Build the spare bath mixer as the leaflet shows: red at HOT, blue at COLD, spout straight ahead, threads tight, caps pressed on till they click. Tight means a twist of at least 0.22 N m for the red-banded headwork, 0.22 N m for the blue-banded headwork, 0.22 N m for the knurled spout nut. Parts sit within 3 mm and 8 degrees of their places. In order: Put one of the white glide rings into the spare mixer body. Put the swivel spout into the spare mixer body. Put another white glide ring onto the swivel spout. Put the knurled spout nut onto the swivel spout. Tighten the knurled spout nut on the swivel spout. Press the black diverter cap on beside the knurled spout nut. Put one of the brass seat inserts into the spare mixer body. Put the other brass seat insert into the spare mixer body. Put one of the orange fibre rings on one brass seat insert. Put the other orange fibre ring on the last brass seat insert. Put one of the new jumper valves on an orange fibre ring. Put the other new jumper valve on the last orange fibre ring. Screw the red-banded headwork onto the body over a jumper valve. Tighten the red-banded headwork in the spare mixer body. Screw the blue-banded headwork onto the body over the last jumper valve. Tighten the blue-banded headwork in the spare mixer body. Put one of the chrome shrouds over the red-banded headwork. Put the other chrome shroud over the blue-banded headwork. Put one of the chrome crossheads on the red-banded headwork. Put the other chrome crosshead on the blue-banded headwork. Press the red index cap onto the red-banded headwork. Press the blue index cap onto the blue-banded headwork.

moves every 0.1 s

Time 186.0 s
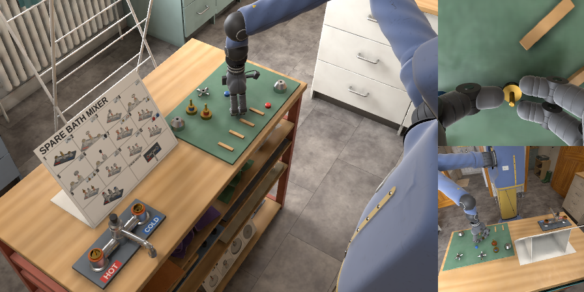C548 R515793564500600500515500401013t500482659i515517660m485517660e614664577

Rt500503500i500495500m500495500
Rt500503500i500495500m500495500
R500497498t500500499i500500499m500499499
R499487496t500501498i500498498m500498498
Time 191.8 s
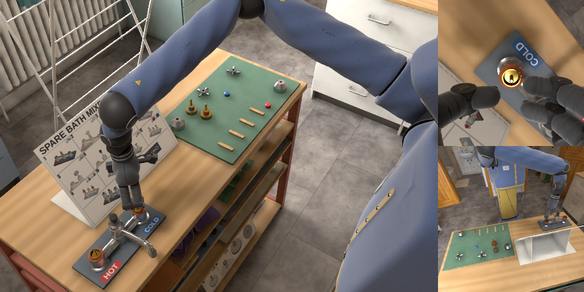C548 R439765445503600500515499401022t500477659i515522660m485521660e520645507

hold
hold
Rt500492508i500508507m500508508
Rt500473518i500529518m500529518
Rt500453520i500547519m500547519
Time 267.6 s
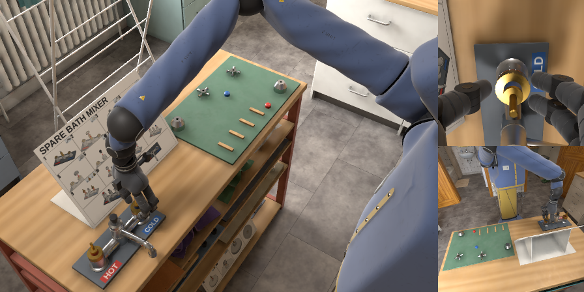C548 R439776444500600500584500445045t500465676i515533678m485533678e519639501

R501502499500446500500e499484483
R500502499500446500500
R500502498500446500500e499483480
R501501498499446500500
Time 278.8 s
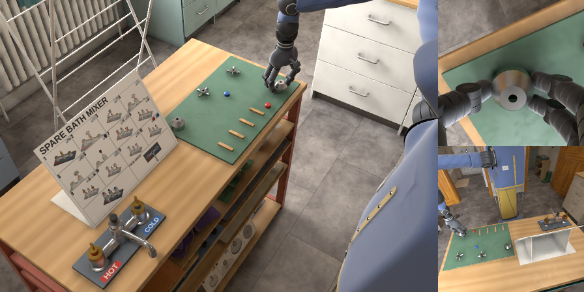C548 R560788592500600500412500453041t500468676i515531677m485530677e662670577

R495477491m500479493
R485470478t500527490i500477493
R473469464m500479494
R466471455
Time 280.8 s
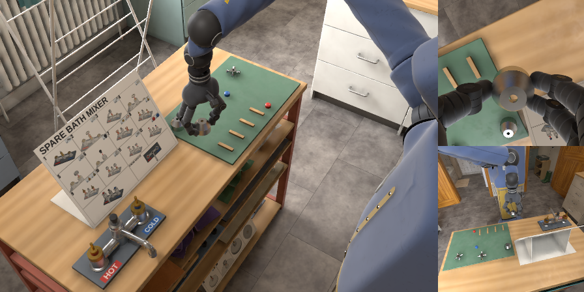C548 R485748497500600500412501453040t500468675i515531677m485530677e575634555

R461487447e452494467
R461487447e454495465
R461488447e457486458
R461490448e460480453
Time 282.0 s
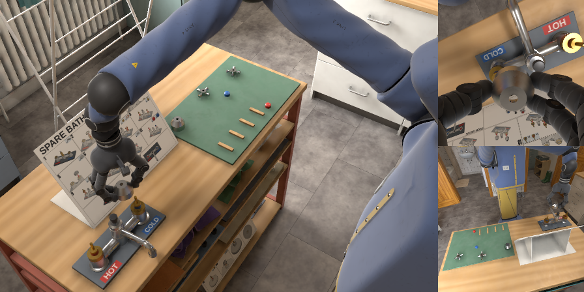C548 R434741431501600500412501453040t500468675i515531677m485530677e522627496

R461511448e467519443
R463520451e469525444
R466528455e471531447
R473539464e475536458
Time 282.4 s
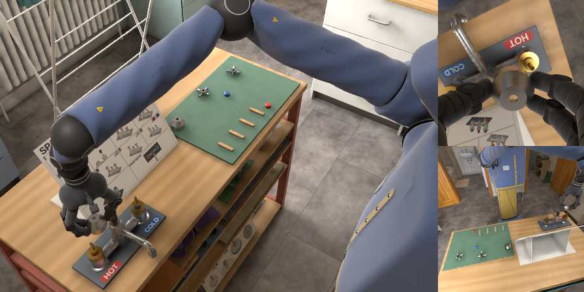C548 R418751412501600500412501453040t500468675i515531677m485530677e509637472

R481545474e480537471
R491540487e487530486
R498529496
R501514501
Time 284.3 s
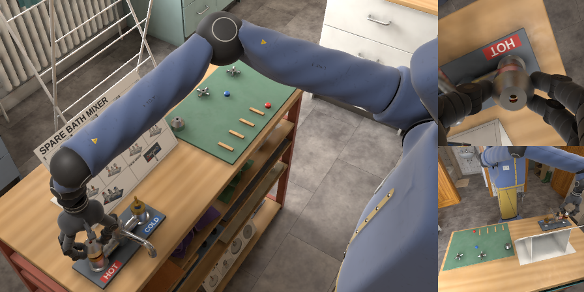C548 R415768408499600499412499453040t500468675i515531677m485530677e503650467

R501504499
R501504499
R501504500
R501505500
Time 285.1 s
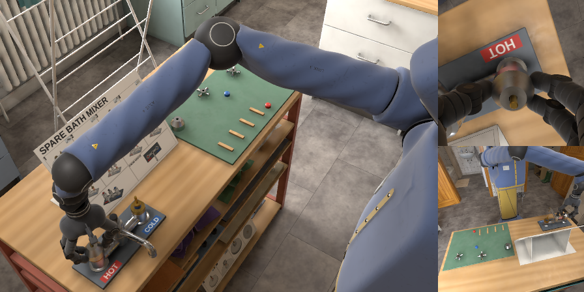C548 R414773408499600499412499453040t500468675i515531677m485530677e503653468

R501504500
R501504500
R501504500
R502503499
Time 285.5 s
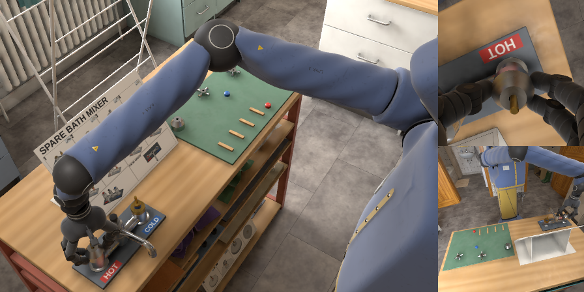C548 R414776408499600499412499453040t500468675i515531677m485530677e502655468

R502501499
hold
hold
R501498500t500521494i500481495m500482495
Rt500508498i500493498m500493498
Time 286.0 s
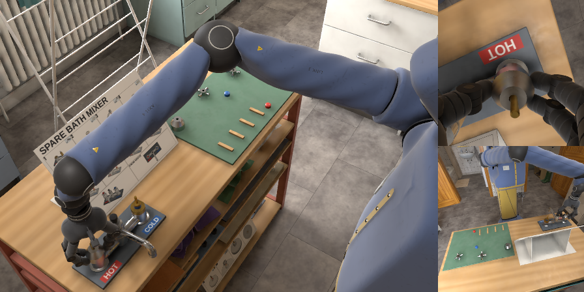C548 R415776408499600499412499453040t500468675i515531678m485530677e502655468

Rt500499500i500501500m500501500
Rt500498500i500502500m500502500
R501497499t500497500i500503500m500503500
R501495499t500497500i500503500m500504500
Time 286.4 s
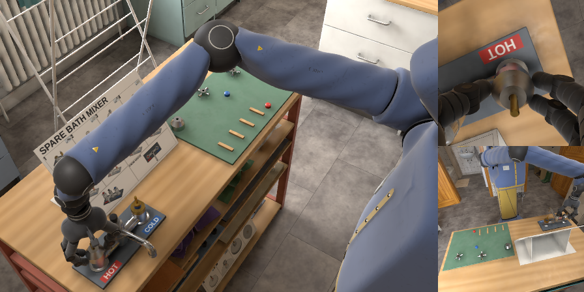C548 R415776408499600499412499453047t500465676i515534678m485533678e502655468

R501485500t500494500i500506500m500507500
R502474501500499500500e504486500
R504458506500496500500t500497501e509473503
R508446512500493500500e513464508
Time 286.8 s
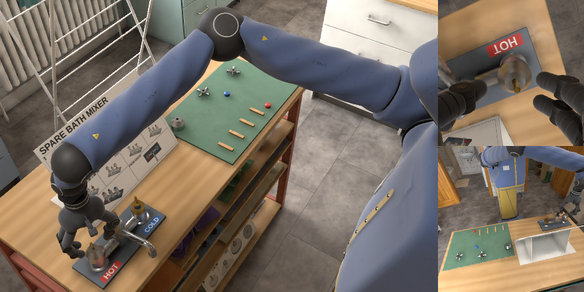C548 R415763409499600499414498449057t500460676i515539678m485539678e504648469

R514443522500487500500e518460517
R519447532500483499500e523459525
R523455543500481499500e526462532
R525461549500480499500t500499500e528466536
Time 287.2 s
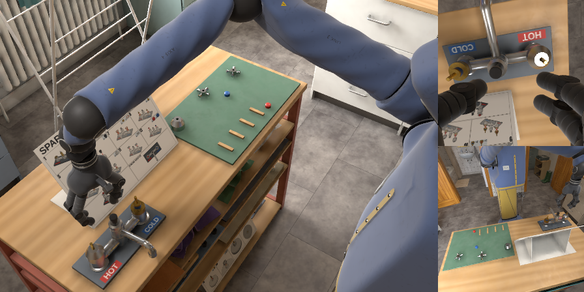C548 R424742424499600499429498430057t500460677i515540678m485540678e515630480

R526469553500480499500e529471538
R527476556500480499500e530474538
R527482559501480499500e531478537
R527486559501480499500e531482536
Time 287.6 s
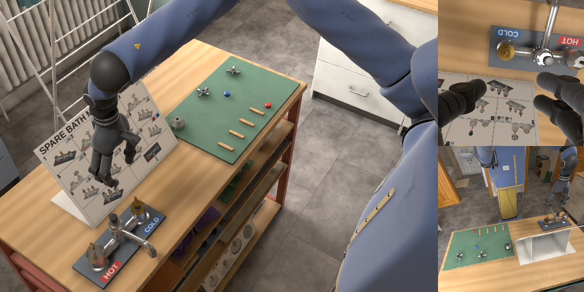C548 R435733448499600499452498412058t500459677i515540678m485540678e529617497

R525490560500480499500e530485534
R524494560500480499500e529487531
R523497560501480499500
R522500561501480499500
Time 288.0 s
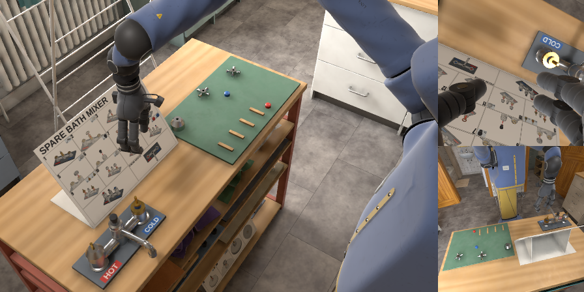C548 R445731474500600499480499402058t500459677i515540678m485540678e543611512

R521503561501480500500
R520506562501480500500e523509536
R519509561501480500500e520521541
R517514560500480499500e518523538
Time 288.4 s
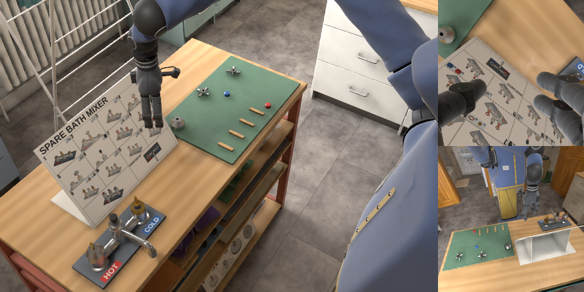C548 R453735500500600499510499400058t500459677i515540678m485540678e555613527

R516519560501480500500e517527536
R515521559501480500500e516526532
R513527555501481500500e513532532
R512532552501481500500e509533528
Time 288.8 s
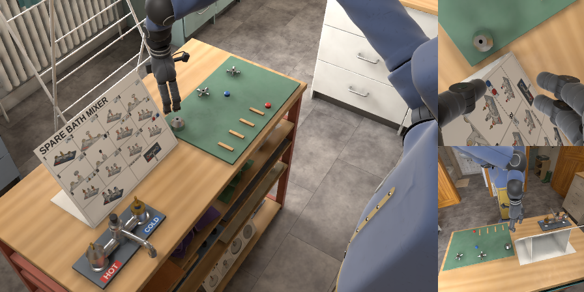C548 R459746525500600499538499407058t500459677i515540678m485540678e563624542

R509541547501480500500e506541528
R507547540501481501500e503541524
R505552529501485501500e498539518
R504551518501489501500e495544516
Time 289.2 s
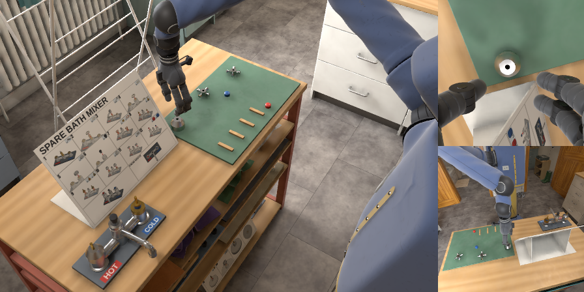C548 R462766541500600499559499420058t500459677i515540678m485540678e565639552

R502541508e495538512
R501528503e496526507
R500512499501500501500e496513502
hold
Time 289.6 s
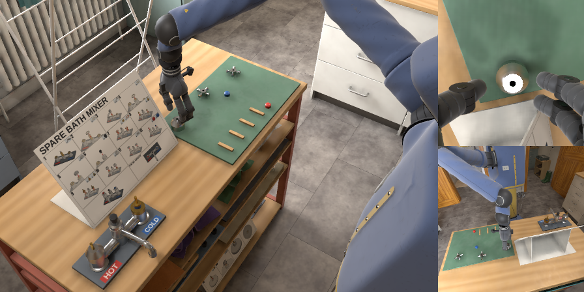C548 R462777543500600500562500421058t500459677i515540678m485540678e564650555

R501498498
hold
hold
hold
R499498497
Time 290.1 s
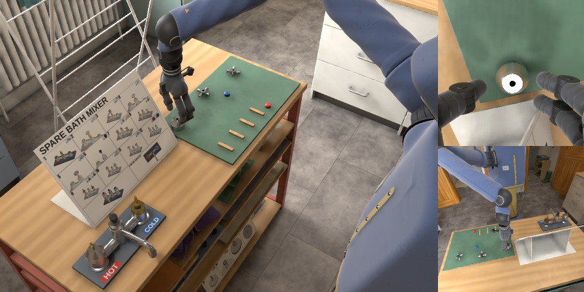C548 R463777543500600500562500421058t500459677i515540678m485540678e564650555

hold
hold
hold
R501505499
R501513499
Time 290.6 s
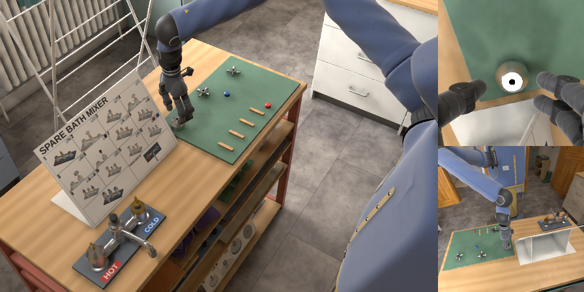C548 R462778543500600500562500421058t500459677i515540678m485540678e564650555

R501519499
R501521498
R501518498
R501513498
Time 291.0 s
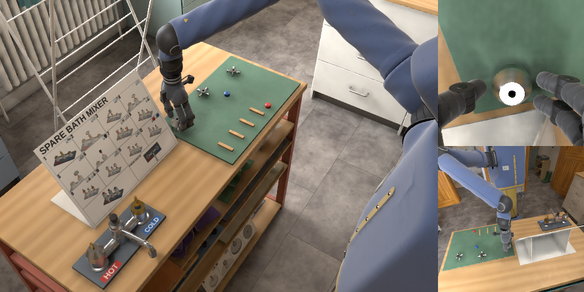C548 R462786543500600500562500421058t500459677i515540678m485540678e562656556

R501507499
hold
hold
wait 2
Rt500504500i500496500m500496500
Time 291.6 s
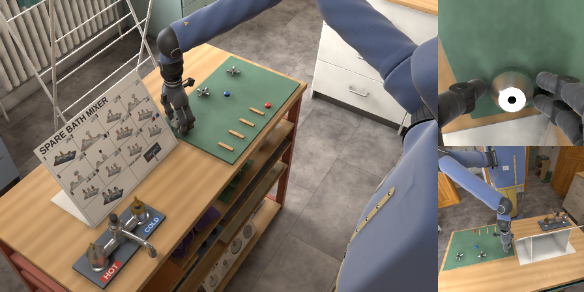C548 R463789543500600500562500421058t500459677i515539678m485540678e562657556

Rt500505500
Rt500505500i500495500m500496500
Rt500505500i500496500m500496500
Rt500505500i500496500m500496500
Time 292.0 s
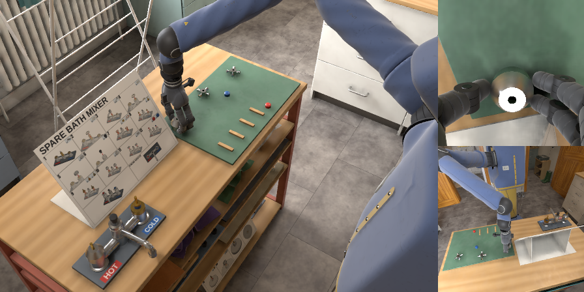C548 R463789543500600500562500421047t500465677i515534678m485534678e562657556

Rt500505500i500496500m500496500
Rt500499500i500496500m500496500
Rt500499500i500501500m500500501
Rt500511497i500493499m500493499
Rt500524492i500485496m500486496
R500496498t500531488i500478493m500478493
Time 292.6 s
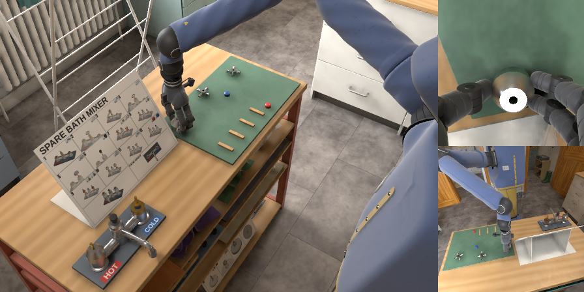C548 R463789543500600500562500421041t500469676i515532678m485532678e562657556

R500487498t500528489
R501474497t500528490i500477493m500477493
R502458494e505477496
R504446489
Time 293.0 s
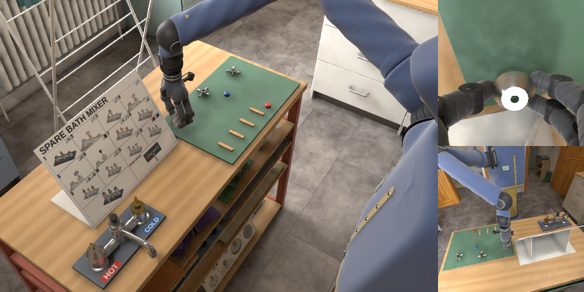C548 R463780542500600500562500421039t500470676i515532678m485532678e564651556

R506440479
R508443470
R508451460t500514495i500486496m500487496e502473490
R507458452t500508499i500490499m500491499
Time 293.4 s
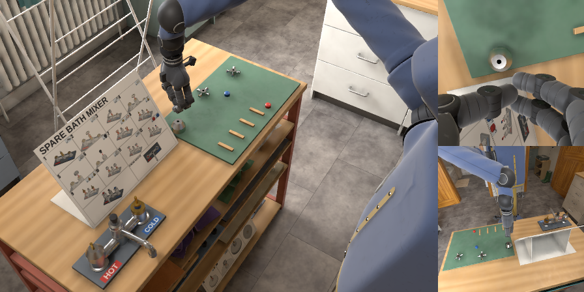C548 R466756530499600500562501421000t500497666i515509671m485509671e569638553

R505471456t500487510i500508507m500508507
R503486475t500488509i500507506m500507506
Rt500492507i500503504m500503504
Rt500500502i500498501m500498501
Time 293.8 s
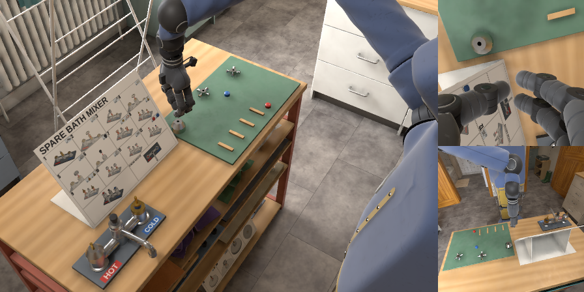C548 R467749519499600500562501421006t500487676i515515678m485515678e568633551

Rt500504500i500496500m500495500
Rt500505500i500495500m500495500
Rt500498500i500501500m500501500
R499503505500499500500t500487500i500511500m500511500
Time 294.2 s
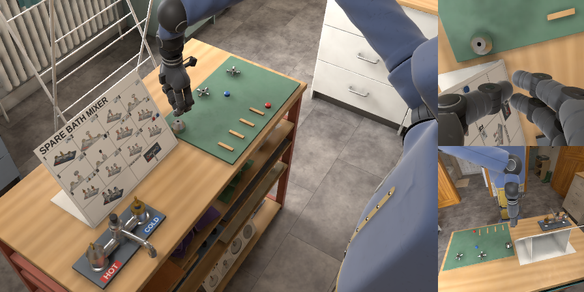C548 R467749519500600500562500421000t500491676i515510678m485510678e568634551

R497509516500498500500t500478500i500520500m500520500
R495521529500495500500t500474500i500525500m500525500
R493531538500492500500t500480500i500519500m500520500
R493542536500491500500t500489500
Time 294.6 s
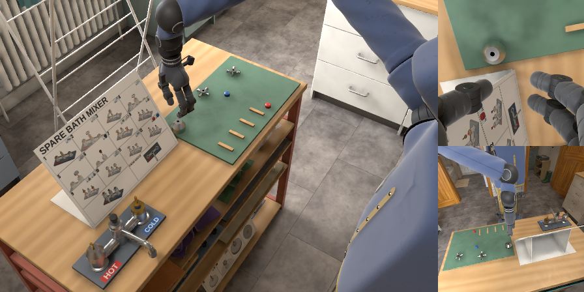C548 R465758531500600499567499426049t500463677i515535678m485535678e567639553

R494547528501491501500i500505500e489526504
R497543515501493501500
R499531505501496501500
R501517500
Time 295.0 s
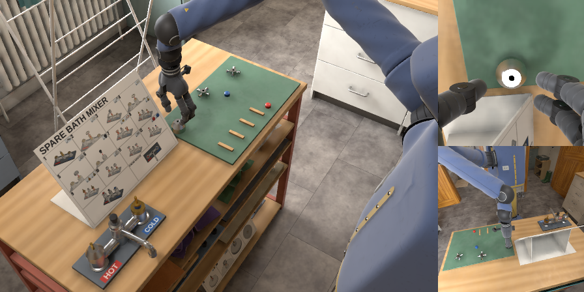C548 R463775539500600499574499433058t500459677i515539678m485540678e564648554

hold
hold
hold
R500505499
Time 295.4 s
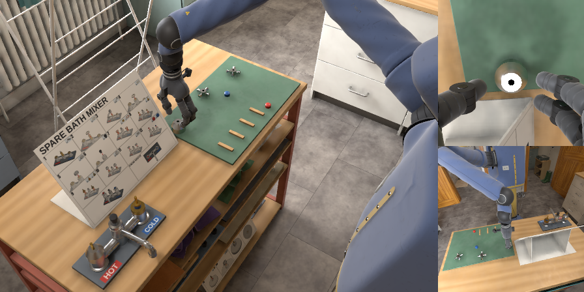C548 R463777539500600500574500433058t500459677i515539678m485540678e564649555

R500512499
R500519499e494521503
R500520499e496528506
R501518499e497524505
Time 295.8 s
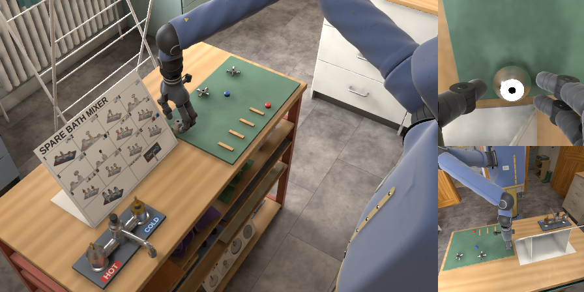C548 R463785540500600500574500433058t500459677i515539678m485540678e563656556

R501512499e497515502
R500505498
hold
hold
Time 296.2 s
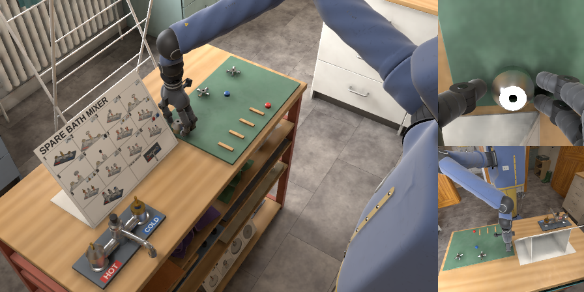C548 R463788540500600500574500433058t500459677i515539678m485540678e562659557

hold
R501499499t500504500i500496500m500496500
R502500499t500505500i500495500m500495500
Rt500505500i500495500m500495500
Rt500505500i500495500m500495500
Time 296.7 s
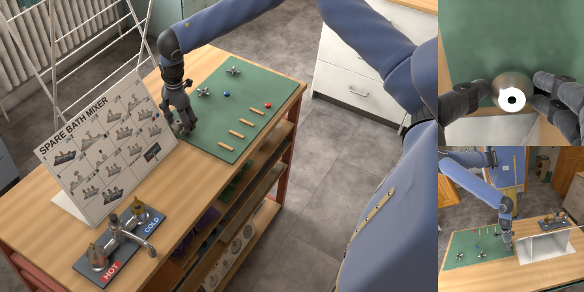C548 R463789540500600500574500433049t500464677i515535678m485536678e563659557

Rt500505500i500495500m500495500
Rt500501500i500495500m500495500
Rt500501500i500499500m500499500
R500496499t500512497i500492498m500492498
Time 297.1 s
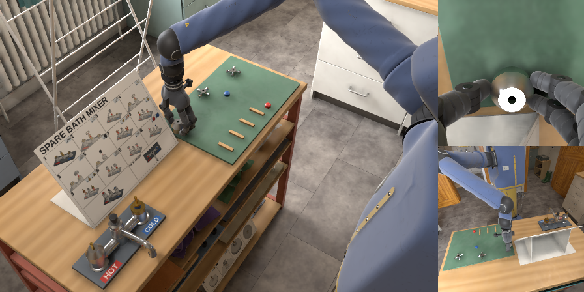C548 R463789540500600500574500433045t500465677i515532678m485533678e563659557

R500487499t500524492i500484495m500484495
R501475498t500530488i500478493m500478493
R502459494t500528489m500478493
R503447489t500528490i500477493m500476493
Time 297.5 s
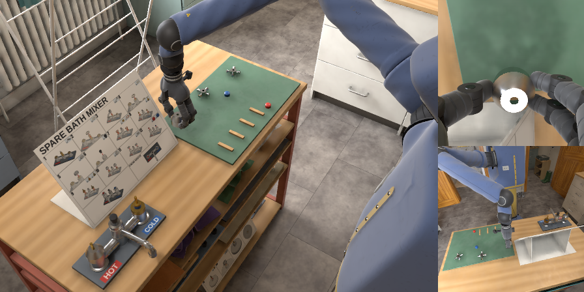C548 R464777538499600500574500433040t500469676i515531678m485532678e565654557

R506442480t500528490e506470494
R507443471e505469492
R508449461e502473491
R508456453e498474488
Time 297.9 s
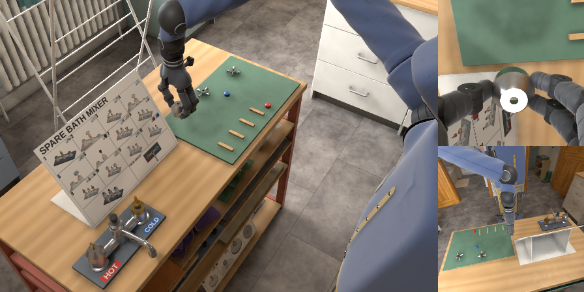C548 R467755526499600500574501433040t500469676i515531678m485532678e569641555

R505464446e492467479
R503471441e487470476
R499478437e481481477
R496484436e476491478
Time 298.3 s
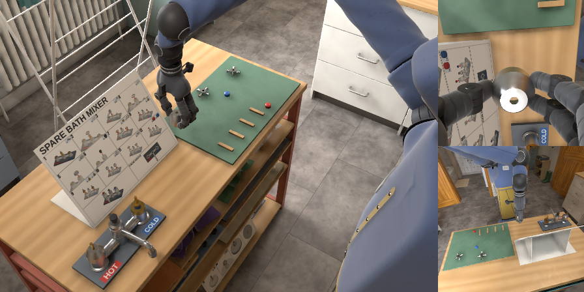C548 R467744502499600501574501433040t500469676i515531678m485532678e564629546

R491491437e471496476
R487495437e467499473
R482500438e464502470
R479504439e461506467
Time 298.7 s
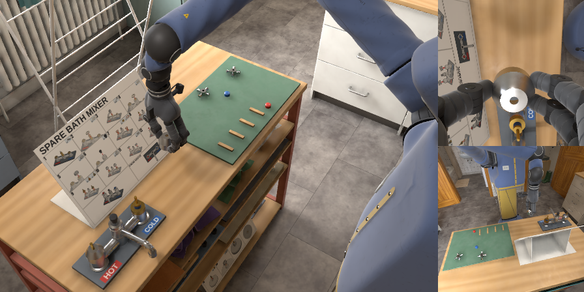C548 R460743476500600500574500433040t500469676i515531678m485532678e551627534

R475509441e460511466
R472513444e459514463
R469520449e460518463
R469526454e461523464
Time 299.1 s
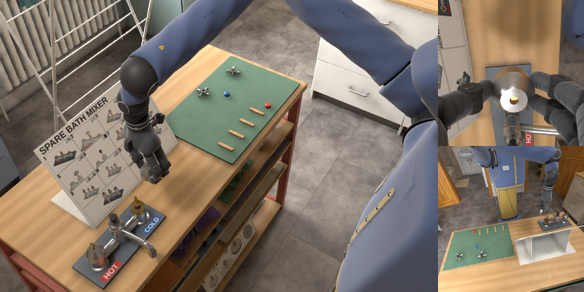C548 R448750454501600500574500433040t500469676i515531678m485532678e533631518

R472533463e466527470
R478538473e472530477
R487534485e482525488
R495525495
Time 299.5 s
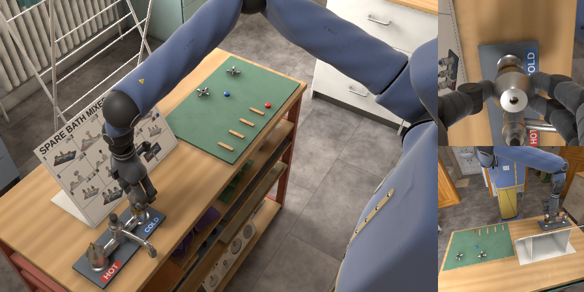C548 R439765444501600500574499433040t500469676i515531678m485532678e522642507

R500512499
hold
R501498499
hold
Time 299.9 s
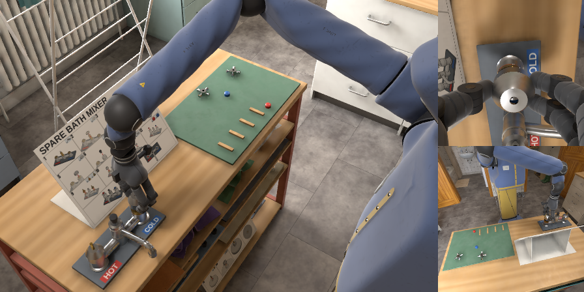C548 R439767444500600500574500433040t500469676i515531678m485532678e521644508

hold
hold
R501499500
hold
hold
